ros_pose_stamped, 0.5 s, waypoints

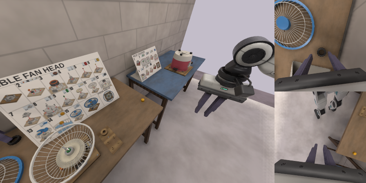R 380 -300 229, 0 0 -100, 55 84 0, 26. L 369 691 71, -1 0 -100, 42 91 -1, 68. Base. Camera 153 -3 572, 73 -3 -68, -4 -100 0
right_pose: {position: {x: 0.3800, y: -0.2999, z: 0.2285}, orientation: {x: -0.285, y: -0.959, z: 0.001, w: 0.000}}
right_gripper: {position: 0.0260}
left_pose: {position: {x: 0.3693, y: 0.6909, z: 0.0707}, orientation: {x: -0.217, y: -0.976, z: 0.003, w: 0.003}}
left_gripper: {position: 0.0683}
base: {forward: 0.0000, left: 0.0000, turn_left: 0.000}

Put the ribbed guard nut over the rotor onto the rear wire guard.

right_pose: {position: {x: 0.3797, y: -0.3000, z: 0.2285}, orientation: {x: -0.285, y: -0.959, z: 0.001, w: 0.001}}
left_pose: {position: {x: 0.3750, y: 0.6955, z: 0.0160}, orientation: {x: -0.220, y: -0.975, z: -0.002, w: 0.000}}
